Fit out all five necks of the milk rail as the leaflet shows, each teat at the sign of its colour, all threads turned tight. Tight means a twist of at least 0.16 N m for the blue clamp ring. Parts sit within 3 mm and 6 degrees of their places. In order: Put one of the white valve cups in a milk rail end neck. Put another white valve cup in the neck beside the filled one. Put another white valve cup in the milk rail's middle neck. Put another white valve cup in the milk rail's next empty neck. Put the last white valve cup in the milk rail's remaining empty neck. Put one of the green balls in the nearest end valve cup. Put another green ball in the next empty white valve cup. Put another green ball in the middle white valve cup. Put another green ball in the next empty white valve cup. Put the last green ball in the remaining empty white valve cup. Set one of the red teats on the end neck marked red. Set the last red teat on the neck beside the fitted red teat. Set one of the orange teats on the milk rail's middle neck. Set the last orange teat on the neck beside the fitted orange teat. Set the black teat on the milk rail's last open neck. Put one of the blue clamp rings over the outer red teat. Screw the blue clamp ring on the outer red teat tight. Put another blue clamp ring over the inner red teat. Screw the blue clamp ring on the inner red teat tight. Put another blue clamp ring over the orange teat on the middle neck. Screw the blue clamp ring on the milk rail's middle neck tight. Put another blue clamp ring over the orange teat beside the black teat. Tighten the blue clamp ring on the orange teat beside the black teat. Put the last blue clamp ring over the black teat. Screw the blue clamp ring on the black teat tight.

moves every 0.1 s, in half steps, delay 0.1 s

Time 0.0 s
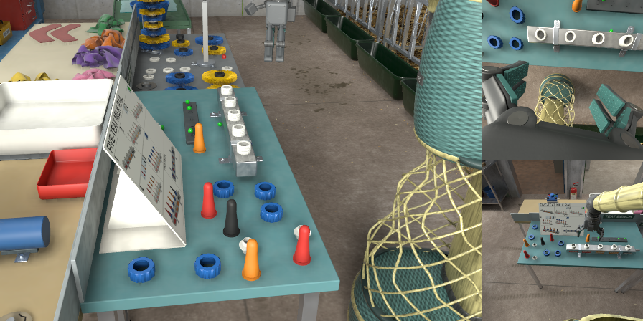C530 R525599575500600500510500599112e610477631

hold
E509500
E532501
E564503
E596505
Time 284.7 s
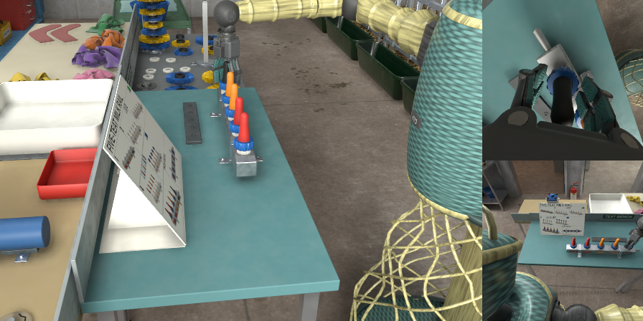C530 R491650659500600500580500439063e605590696

R502498498500404500500
R502498498500402500500e502504502
R500498498500402500500
R500500498500402500500
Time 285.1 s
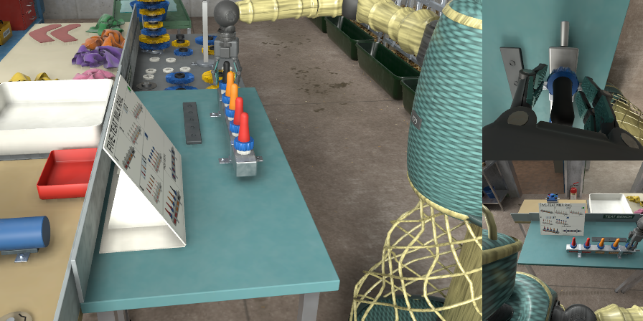C530 R491650659500600500599500517063e605590696

R500498498500402500500
R502498500500402500500e502504502
R500498500500400500500
R500500498500400500500
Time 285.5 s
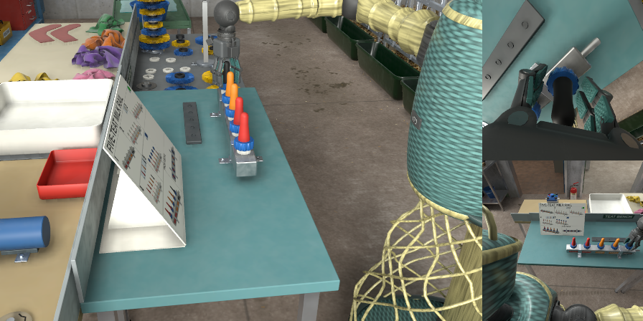C530 R491649659500600500567500574063e605590696

R500498498500402500500
R502498498500402500500
R502498498500402500500e500506502
R500500498500402500500
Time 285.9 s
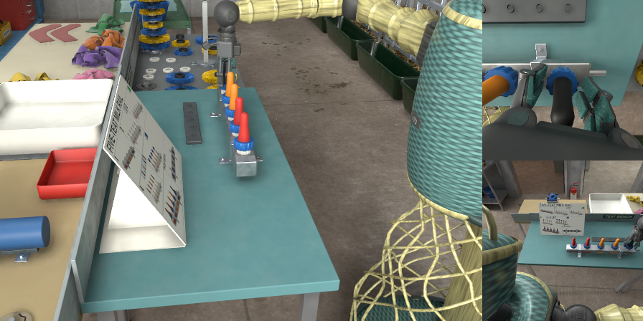C530 R491649659500600500498500600063e605590696

R500502500500402500500
R500498498500400500500
R502496498500402500500
R500498498500402502500e502504502
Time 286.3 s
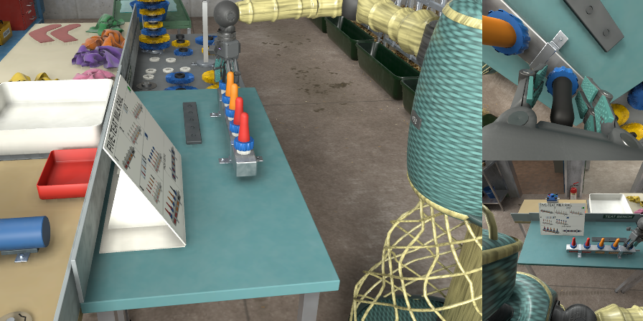C530 R491649659500600500429500571063e605589696

R500500500500402502500
R500500500500402500500
R500498498500402500500
R502498496500402500500e500506502
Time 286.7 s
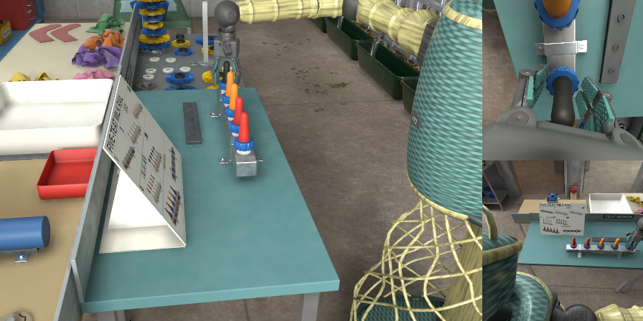C530 R491650659500600500400500503063e605589696

R502498498500400500500
R500500500500402500500
R500498500500404500500
R500498498500410500486
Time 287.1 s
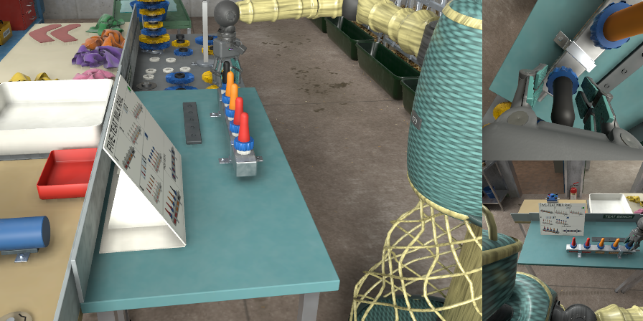C530 R491650659500600500425500434063e605590696

R500498498500444502500
R500498498500488502500
R502500498500538500500
R502500498500578500500e498504500
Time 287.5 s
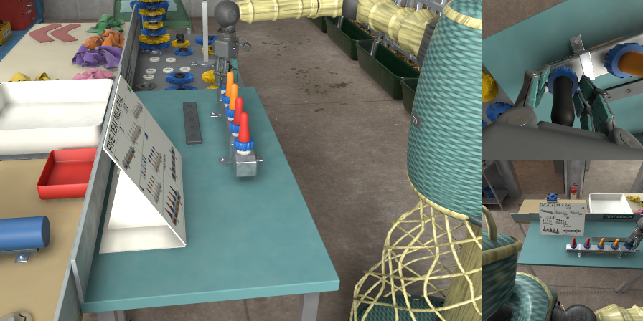C530 R491649659500600500447500415054e605589696

R500500498500594500494
R500500498500598500500
R500500498500600500500
R500500498500598500500e498504500
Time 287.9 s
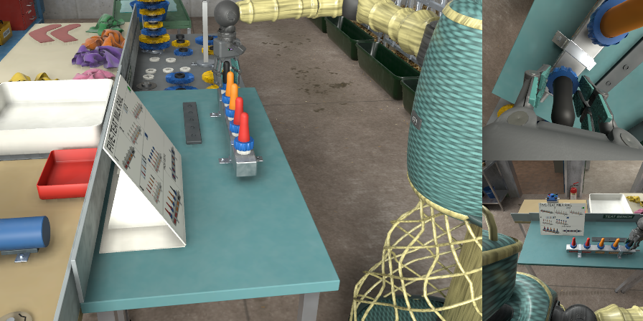C530 R491650659500600500404500472054e605589696

R500500498500598500500
R500500498500598500500
R500500498500598500500
R500500498500600500500e498504500
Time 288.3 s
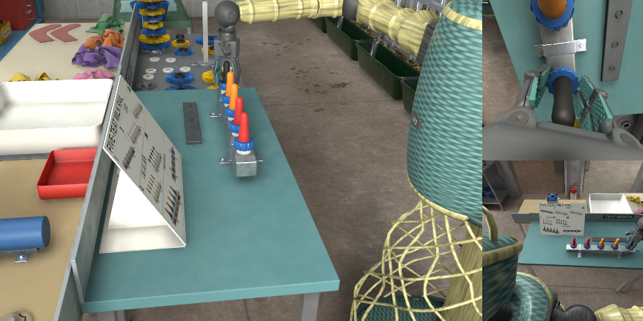C530 R491650659500600500411500545054e606589696

R498500498500600500500
R498500498500598500500
R498500498500598500500
R498500498500600500500
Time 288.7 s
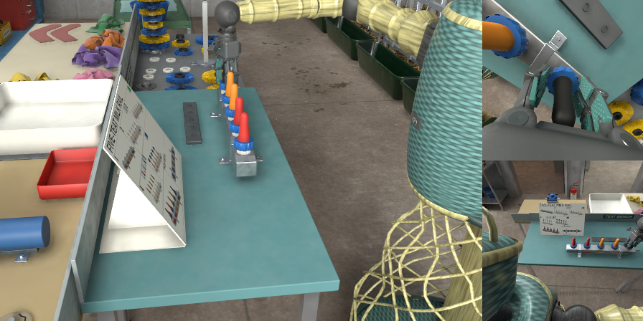C530 R491650659500600500466500594054e605589696

R498500498500600500500e498506502
R498500500500598500500
R498500500500598500500
R498500500500598500500
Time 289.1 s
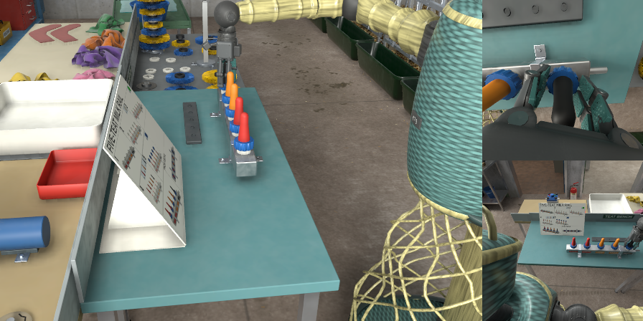C530 R491650659500600500541500591054e605590696

R498500500500598502500
R498500500500600502500e502504502
R498500500500598500500
R498500500500598500500
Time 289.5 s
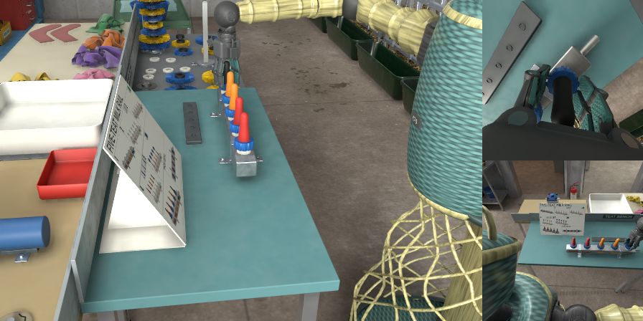C530 R491650659500600500592500539054e605590696

R500500500500600500500
R500500500500600500500e502504502
R500500500500598500500
R500500500500590500500
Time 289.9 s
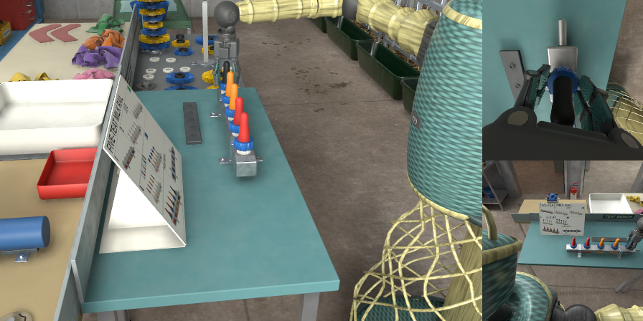C530 R491650659500600500593500464054e605590696

R500500500500554500500
R500500500500518500500
hold
hold
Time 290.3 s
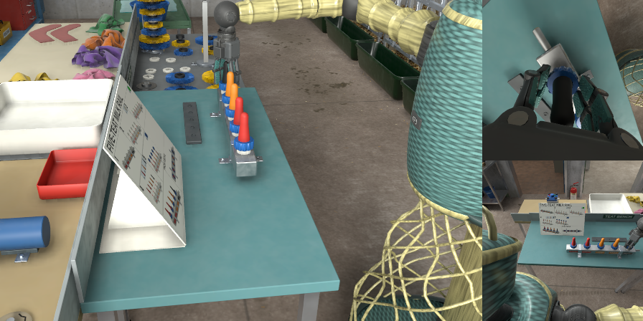C530 R491650659500600500576500435054e605590696

R500500500500500500510
R500500500500494500500
R500498500500460500500
R502498498502422500500
